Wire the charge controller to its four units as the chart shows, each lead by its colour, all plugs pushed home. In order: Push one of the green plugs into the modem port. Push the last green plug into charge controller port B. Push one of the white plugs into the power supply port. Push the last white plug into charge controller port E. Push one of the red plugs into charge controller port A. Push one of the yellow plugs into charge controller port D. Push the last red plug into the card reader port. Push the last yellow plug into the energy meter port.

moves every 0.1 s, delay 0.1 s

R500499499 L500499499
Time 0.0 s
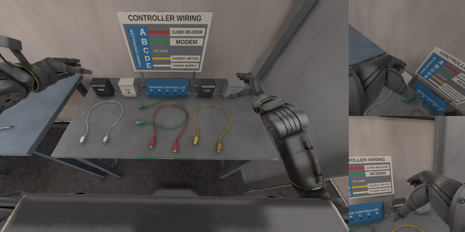C555 R554579338447556563548458577081t513490603i518589604m503590605r489590602l476588586e599610241 L427558336565545561572489431080t513510603i518411604m503411605r489410602l476412586e371569241

R500497499 L501496499
R501490499e500491501 L501489499e500490500
R501481499e500482500 L501480499e500481500
R501473499e500474500 L500473498e500474500
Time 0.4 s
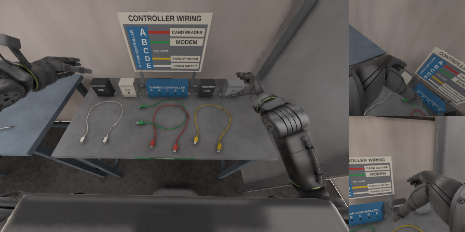C555 R554579338447557563548458577081t513490603i518589604m503590605r489590602l476588586e599610241 L427557337566545561572489431080t513510603i518411604m503411605r489410602l476412586e371568242

R500470498e500471501 L500470498e500471500
R500473498e500472499 L500473498e500473499
R500480499e499479498 L500480499e500480499
Re499488498
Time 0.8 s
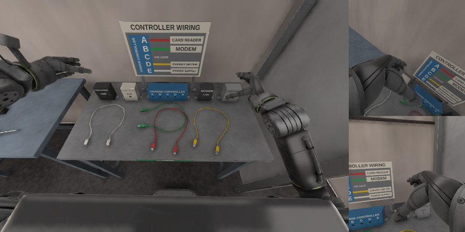C555 R554579338447557563548458577081t513490603i518589604m503590605r489590602l476588586e599610241 L427557336565545561572489431080t513510603i518411604m503411605r489410602l476412586e371568242

R501496499 L501496499
hold
hold
hold
B501503500
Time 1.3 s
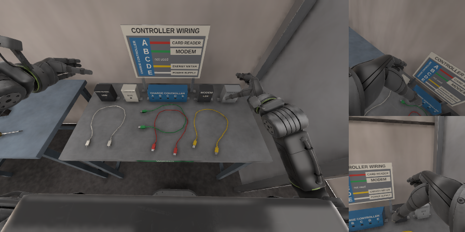C555 R554580338447557563548458577081t513490603i518589604m503590605r489590602l476588586e599610240 L427558337565545561572489431080t513510603i518411604m503411605r489410602l476412586e371569241

B503512500
B506525500
B509537500
B512547500
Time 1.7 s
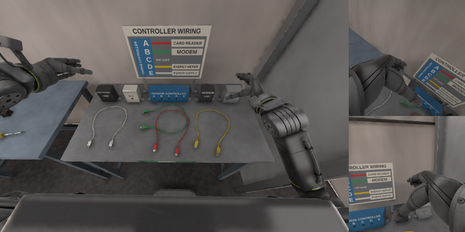C555 R553580338447556563548458577081t513490603i518589604m503590605r489590602l476588586e594610242 L426557337565545561572490431080t513510603i518411604m503411605r489410602l476412586e366569243

B514554500
B514557500
B514557500
B513554500
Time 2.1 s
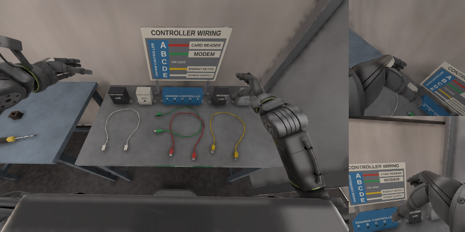C555 R554580338447557563548458577081t513490603i518589604m503590605r489590602l476588586e596610241 L427558337566545561572489431080t513510603i518411604m503411605r489410602l476412586e369569242

B512547500
B509538500
B506527501
B503514500
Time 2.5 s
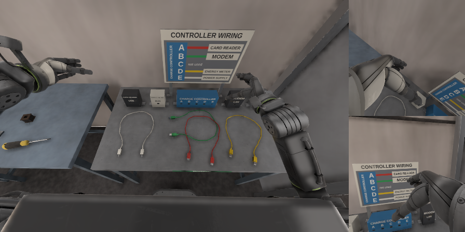C555 R555579338447557563548458577081t513490603i518589604m503590605r489590602l476588586e600610240 L428558336566544561572489431080t513510603i518411604m503411605r489410602l476412586e372568241

hold
hold
hold
hold
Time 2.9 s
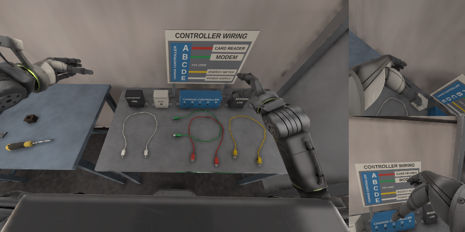C555 R554580338447556563548458577081t513490603i518589604m503590605r489590602l476588586e599610240 L428557336565545561572489431080t513510603i518411604m503411605r489410602l476412586e371568242

hold
hold
hold
hold
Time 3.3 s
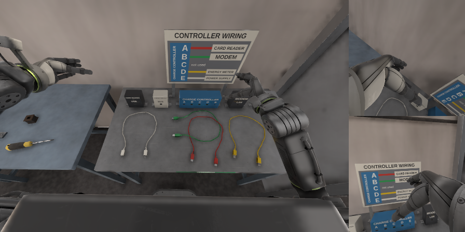C555 R554579338447557563548458577081t513490603i518589604m503590605r489590602l476588586e599610240 L427558337566545561572489431080t513510603i518411604m503411605r489410602l476412586e372569241

hold
hold
hold
hold
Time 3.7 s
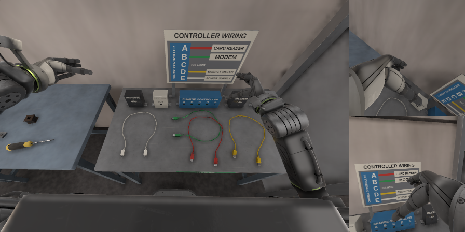C555 R554580338447557563548458577081t513490603i518589604m503590605r489590602l476588586e599610241 L427558336565545561572489431080t513510603i518411604m503411605r489410602l476412586e371569241

Rm500499500
Ri498500500m500484499r500491501l500498501
Ri496500500m500463488r500464495l502480506
Ri496500500m501452468r502446473l505455497
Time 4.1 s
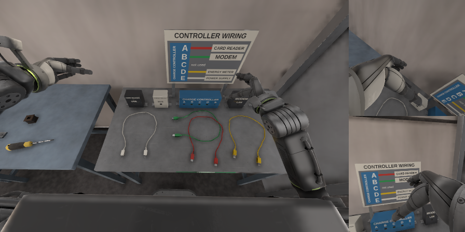C555 R554579338447557563548458577079t513490603i516589604m503573604r489578603l477583588e599610240 L427558336565545561572489431080t513510603i518411604m503411605r489410602l476412586e371569241

Ri497500500m502463463r502455456l506447474
Rm502482471l504465460
Rm501495487
Rm500498494l500501485
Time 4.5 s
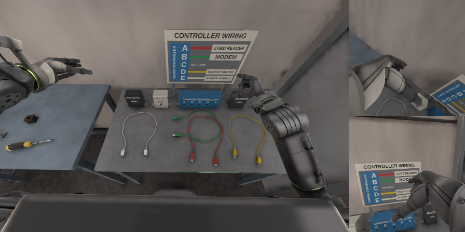C555 R554579338447557563548458577061t513489603i513589604m505537566r491533560l482532555e599610240 L427558336566545561572489431080t513510603i518411604m503411605r489410602l476412586e371569241

Rm500500496r500500495l500500496
R498506501499498500500t500506501i500495501l500500498
R493517504497495500500t500511501i500489501
R486532509494491500500t500512501i500488501
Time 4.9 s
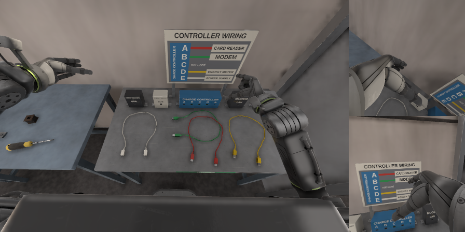C555 R553581339446557562546459578053t513495604i513584605m505537563r491533556l482533551e599610240 L427558337565545561572489431080t513510603i518411604m503411605r489410602l476412586e371569242

R480546513492488500500t500513500i500487500
R476556516491485499500t500512500i500487500
R474561517490484499500t500513500i500488500
R474563518489483499500i500492500
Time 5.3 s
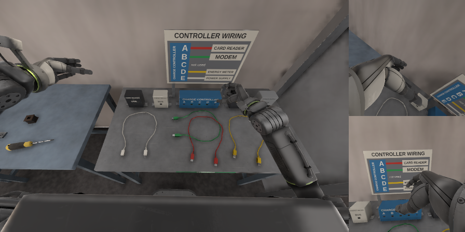C555 R546598343438563547534467588030t513510605i513567605m505537563r491533555l482533550e599610242 L427558337565545561572489431080t513510603i518411604m503411605r489410602l476412586e371569242

R474563518489483499500t502526495i502476495m500500498r500501498l501500498
R474563518489483499500t500502500i500499500m500499500r500501500l501500500
R473563518489484499500t500509498i500491498m500500499
R473563519489484499500t499490502i499511502m500500501r500500501l500500501
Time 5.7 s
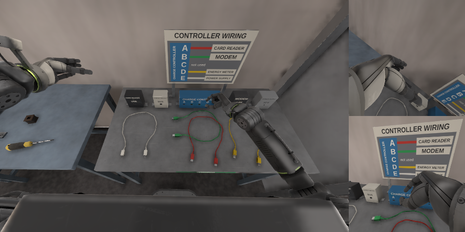C555 R536619349432568527516478596012t513522604i514557604m505536562r491534555l482533550e599608250 L427558336565545561572489431080t513510603i518411604m503411605r489410602l476412586e371569241

R472563520489484499500i499506501
R471562521489483499500
R470560522489483499500
R470555521489484499500i500501500
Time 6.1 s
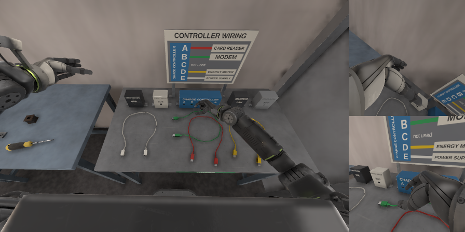C555 R527639355429570505497490600021t513516605i513563605m505537562r491534555l482533550e594606264 L427558336565545561572489431080t513510603i518411604m503411605r489410602l476412586e371569241

R470547521491486499500
R473537517493489499500
R479526512
R486517507
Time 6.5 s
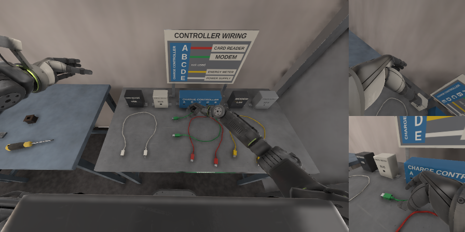C555 R518653360430570489484500599022t513515605i513563605m505537562r491534555l482533550e582607275 L427558336565545561572489431080t513510603i518411604m503411605r489410602l476412586e371569241

hold
R498503501500500500500
hold
hold
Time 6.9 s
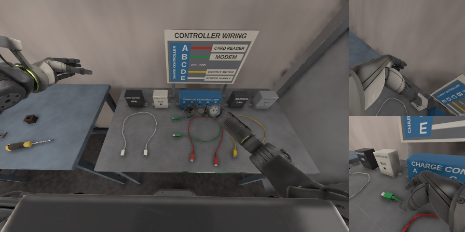C555 R516656362430570488483500599022t513515605i513563605m505537562r491534555l482533550e579607277 L427558336566545561572489431080t513510603i518411604m503411605r489410602l476412586e371569241

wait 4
R501499498
R502499498
hold
hold
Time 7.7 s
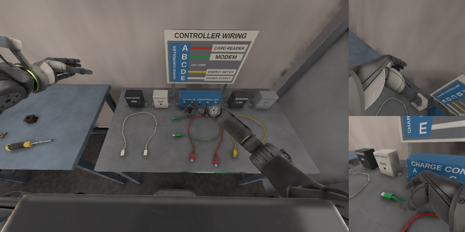C555 R516655361430570488483500599022t513515605i513563605m505537562r491534555l482533550e579607277 L427558336566545561572489431080t513510603i518411604m503411605r489410602l476412586e371569241

hold
R496500498499501500500
R490501497498503500500
R483502495498505500500
R478504494497506500500
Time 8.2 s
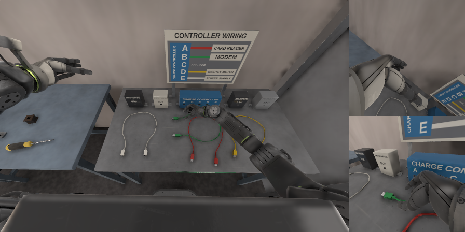C555 R515656361430570488485501599022t513515605i513563605m505537562r491534555l482533550e578608277 L427558336566545561572489431080t513510603i518411604m503411605r489410602l476412586e371569241

R475506493497507499500
R474507493496507499500
R478508494497506500500
R484508496
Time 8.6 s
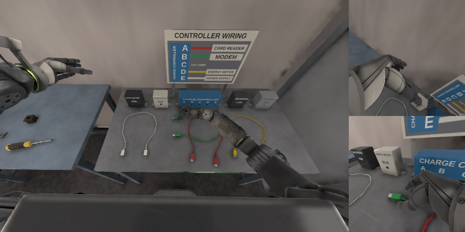C555 R507658359430570491492505600022t513515605i513563605m505537562r491534555l482533550e575610276 L427558336566545561572489431080t513510603i518411604m503411605r489410602l476412586e371569241

R491506497
hold
hold
hold
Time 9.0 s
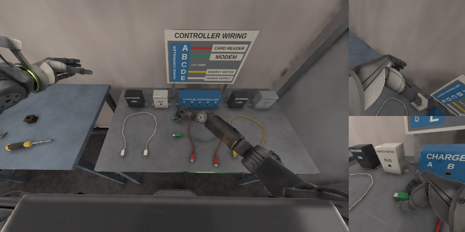C555 R503660359429570492495506600022t513515605i513563605m505537562r491534555l482533550e573611276 L427558336566545561572489431080t513510603i518411604m503411605r489410602l476412586e371569241

hold
R501500499
R501502499
R501504499
R501505499
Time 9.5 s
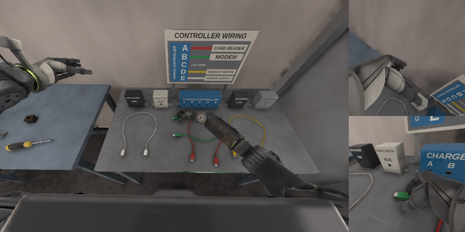C555 R503661359429570492495506600022t513515605i513563605m505537562r491534555l482533550e573611276 L427558336566545561572489431080t513510603i518411604m503411605r489410602l476412586e371569241

R501505499
R501505499
R501505499
R500505499
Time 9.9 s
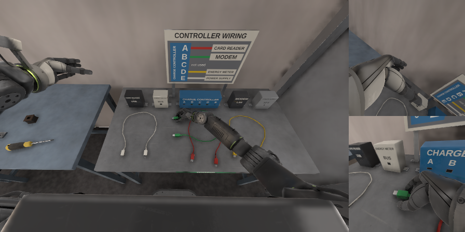C555 R503663359429570492495506600022t513515605i513563605m505537562r491534555l482533550e572611276 L427558336566545561572489431080t513510603i518411604m503411605r489410602l476412586e371569241

R501499499
hold
hold
hold
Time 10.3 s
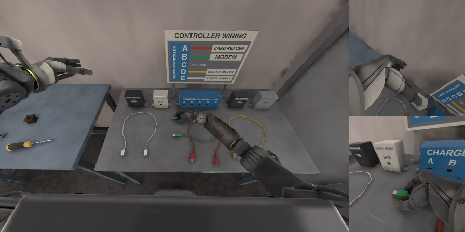C555 R504662359429570492495506600022t513515605i513563605m505537562r492534555l482533550e572611276 L427558336566545561572489431080t513510603i518411604m503411605r489410602l476412586e371569241

hold
hold
R500499499500500500500t500502500i500499500
hold
Rt501516497i501486498m500500499r500500499l500500499
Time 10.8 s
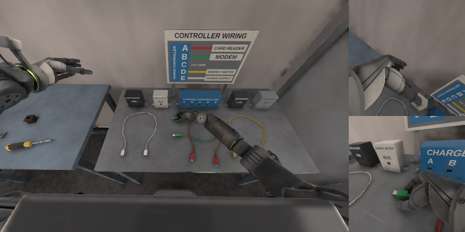C555 R503662359429570492495506600021t513516605i513563605m505537562r492534555l482533550e572611276 L427558336566545561572489431080t513510603i518411604m503411605r489410602l476412586e371569241

Rt500503500i500498500m499500500r500499500l501500500
R500499498500500500500t500509499i500493499m500500499r500499500l501500500
Rt499495501i499503501m500500501r500500501l500500501
R501499498
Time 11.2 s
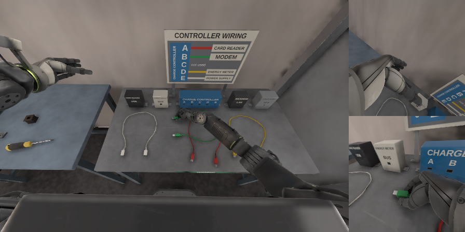C555 R503662359430571492495506600009t513524604i513556605m505537562r492533555l483533550e572611276 L427558336566545561572489431080t513510603i518411604m503411605r489410602l476412586e371569241

hold
R501499499t500502500i500498500
Rt500506500i500494500
hold
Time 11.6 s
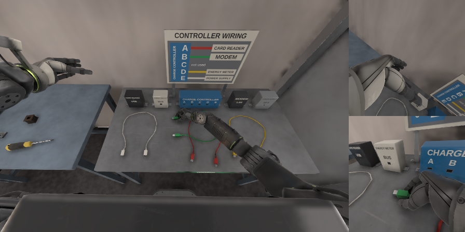C555 R503662359430571492495506600011t512523605i513556605m505536563r492534556l482533550e572611276 L427558336566545561572489431080t513510603i518411604m503411605r489410602l476412586e371569241

Rt500505500i500495500
Rt500504500i500494500
Rt501503499i501495499l500500499
Rt501510497i502488496m500500498r500500498l500500498
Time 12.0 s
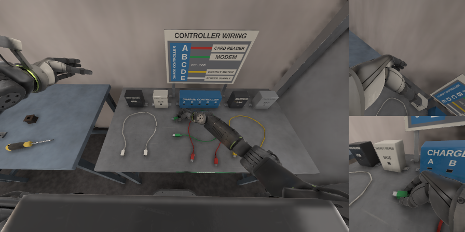C555 R503662359430571492495506600006t512526605i513553606m505536563r492534556l482533550e572611276 L427558336566545561572489431080t513510603i518411604m503411605r489410602l476412586e371569241

Rt502518494i503482493m500500497
Rt502519494i503481493r500500497l501500498
Rm500500497l501501498
Rm500500497r500500498
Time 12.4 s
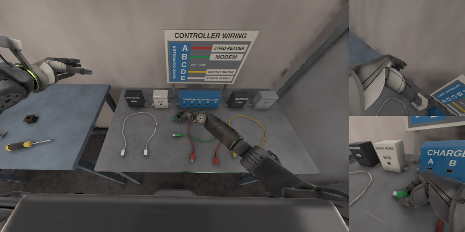C555 R503662359430570492495506600005t512526605i513551606m505537559r492534553l482533548e572611276 L427558336566545561572489431080t513510603i518411604m503411605r489410602l476412586e371569241

Rr500500498l500500498
Rm500500497r500500498l500500498
hold
Rm500500497r500500498l500500498
R501497499t503525490i505477489r500500498
R501493499t503527489i505475488m500500498l500501498
R503487499500501500500m500501498r500501498
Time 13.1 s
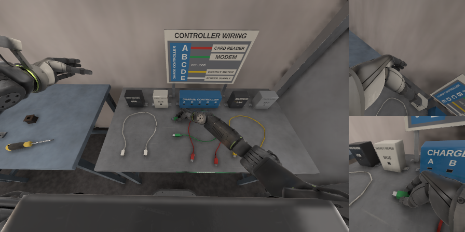C555 R503662359430570492495506600005t512527605i513550606m505537555r492534550l482533545e572611276 L427558336566545561572489431080t513510603i518411604m503411605r489410602l476412586e371569241

R508480499500503500500
R516475498500508500500
R527473497500514500500
R536473497500519499500
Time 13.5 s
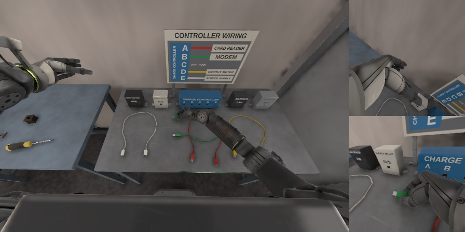C555 R506656359429571495500507600005t512527605i513550605m505538553r492534548l482535543e577611273 L427558336566545561572489431080t513510603i518411604m503411605r489410602l476412586e371569241

R542476497500522499500r500501499l500501499
R546479498500524499500
R549484498500525500500
R550488498500525500500
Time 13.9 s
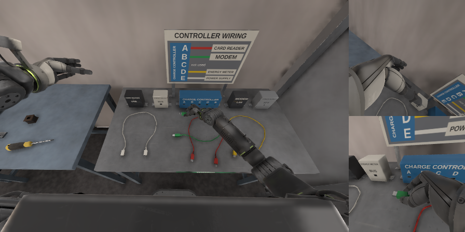C555 R519648359431571512524507597005t512527605i513550605m505538553r492535547l482535543e581615263 L427558336566545561572489431080t513510603i518411604m503411605r489410602l476412586e371569241

R550493498500525499500
R550496498500524499500
R550499497500524499500
R550500497500524499500e497507480
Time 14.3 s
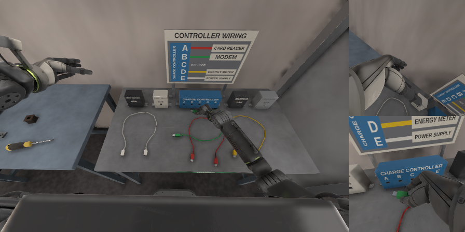C555 R535646359437572530549507587005t512527605i513550605m505538553r492535547l482536542e581618255 L427558336566545561572489431080t513510603i518411604m503411605r489410602l476412586e371569241

R550501497500525499500
R550502498500525499500
R550502498500525499500
R550502498500525499500
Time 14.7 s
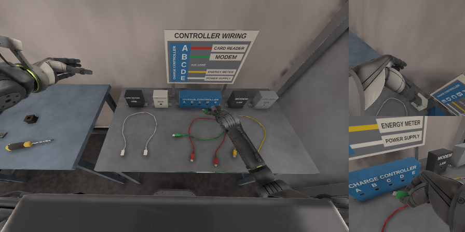C555 R552646359448572546571506571005t512527605i513550605m505538553r492535547l482536542e580620249 L427558336566545561572489431080t513510603i518411604m503411605r489410602l476412586e371569241

R549502498499525500500e490505494
R549502498499525500500
R548503498500524500500
R548502498500524500500
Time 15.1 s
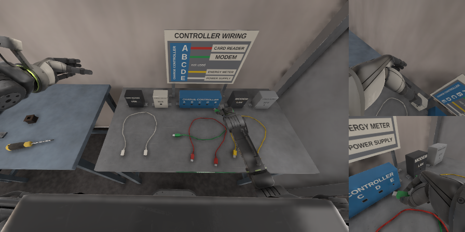C555 R568646359462573558587506549005t512527605i513550605m505538553r492535547l482536542e577621247 L427558336566545561572489431080t513510603i518411604m503411605r489410602l476412586e371569241

R549502499500524500500
R548503500500525500500e490502510
R548504501499525500500
R547506504499525500500
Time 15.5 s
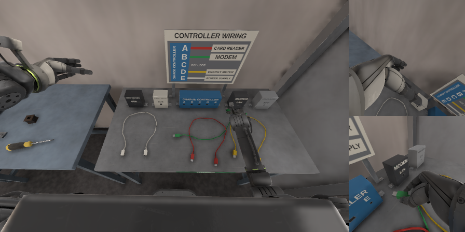C555 R585647359479572566597506524005t512527605i513550605m505538553r492535547l482536542e574622249 L427558336566545561572489431080t513510603i518411604m503411605r489410602l476412586e371569241

R546508509500524499500
R539511514500523499500
R527514519500520500500
R515515520499515500500
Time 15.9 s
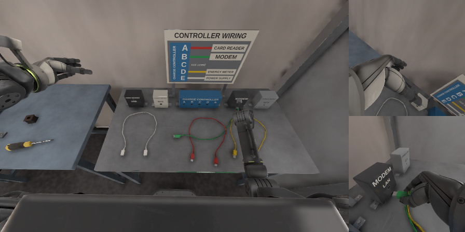C555 R600649362498572569600506497005t512527605i513550605m505538553r492535547l482536542e570621258 L427558336565545561572489431080t513510603i518411604m503411605r489410602l476412586e371569241

R506513518
R501509513
R500505507
hold
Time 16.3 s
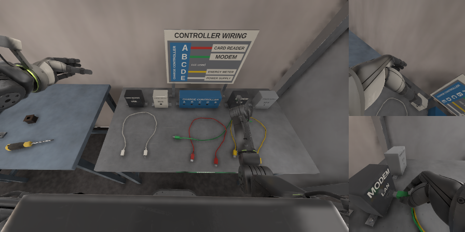C555 R603653367504573568599506487005t512527605i513550605m505538553r492535547l482536542e568618265 L427558336565545561572489431080t513510603i518411604m503411605r489410602l476412586e371569241

hold
hold
hold
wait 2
R501501503504499501500
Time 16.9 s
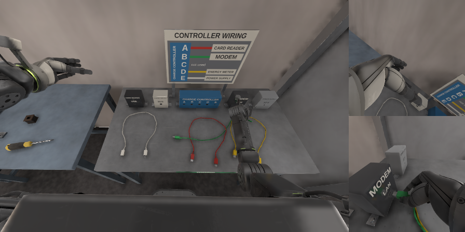C555 R602654368504573568599506487005t512527605i513550605m505538553r492535547l482536542e567618266 L427558336566545561572489431080t513510603i518411604m503411605r489410602l476412586e371569241

R501502506506499502500
R501502507506499502500
R501501505
R500500503
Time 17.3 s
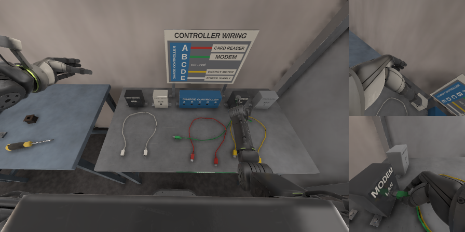C555 R603654370503569572599508489005t512527605i513550605m505538553r492535547l482536542e567618267 L427558336566545561572489431080t513510603i518411604m503411605r489410602l476412586e371569241

R500499502
R499499502
hold
R499499502
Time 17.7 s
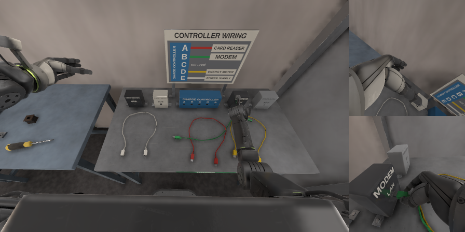C555 R602654371502569572599508489005t512527605i513550606m505538553r492535547l482536542e567618267 L427558336566545561572489431080t513510603i518411604m503411605r489410602l476412586e371569241

R498499502500501501500
R498499504500502502500e502495507
R499499506500503503500e505494509
R499500506e507494508
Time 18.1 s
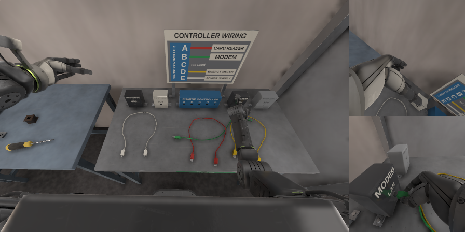C555 R602654372503569572599510487005t511527605i513550606m505538553r492535547l482536542e568617269 L427558336565545561572489431080t513510603i518411604m503411605r489410602l476412586e371569242

R500500505501501502500e506495507
Re504496505
hold
R499499502500500501500
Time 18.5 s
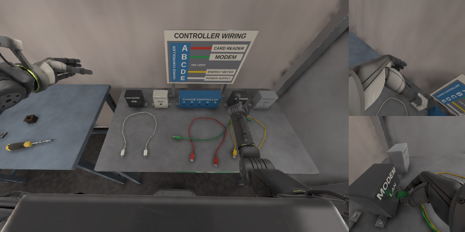C555 R602654373503569572598511485004t511527605i513550606m505538553r492535547l482536542e569616270 L427558337565545561572489431080t513510603i518411604m503411605r489410602l476412586e371569242

hold
hold
hold
R499499503t505530486i506471485r499501500
R499498504t506534482i507467481
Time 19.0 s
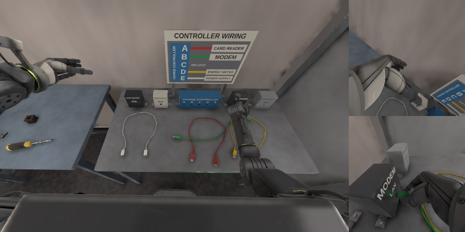C555 R602654373503569572598512485004t511527605i513551606m505538553r492535547l482536542e569616270 L427558337565545561572489431080t513510603i518411604m503411605r489410602l476412586e371569242

R499498505t506535482i507466480
R498499506
R498500506
R498502506
